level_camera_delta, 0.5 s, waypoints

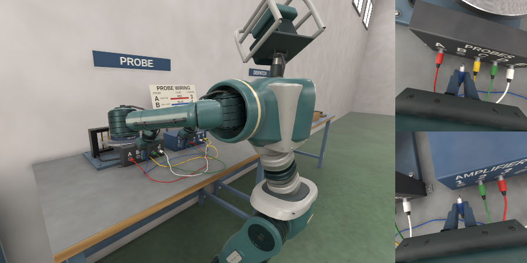R -86 381 1092, -30 91 30, 72 0 69, 14. L -274 380 910, -30 90 32, 72 -1 69, 14. Base. Camera 436, 0 26 97, 100 -1 0

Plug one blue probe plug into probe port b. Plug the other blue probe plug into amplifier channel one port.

R499507501500500500486 L499506500500500500486 B500500500
